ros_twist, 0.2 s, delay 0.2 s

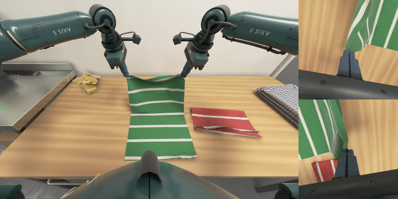R 534 -157 1045, 23 15 -96, 97 1 24, 2. L 538 108 1045, 22 -14 -96, -97 0 -22, 1. Base. Head 0 43. Camera 112 0 1281, 73 0 -68, 0 -100 0

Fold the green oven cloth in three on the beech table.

right_twist: {linear: {x: 0.124, y: 0.000, z: -0.123}, angular: {x: 0.00, y: 0.13, z: 0.00}}
right_gripper: {position: 0.000}
left_twist: {linear: {x: 0.124, y: -0.002, z: -0.118}, angular: {x: 0.00, y: 0.13, z: 0.00}}
left_gripper: {position: 0.002}
cmd_vel: {linear: {x: 0.000, y: 0.000}, angular: {z: 0.00}}
head: {pan: 0.00, tilt: 0.00}
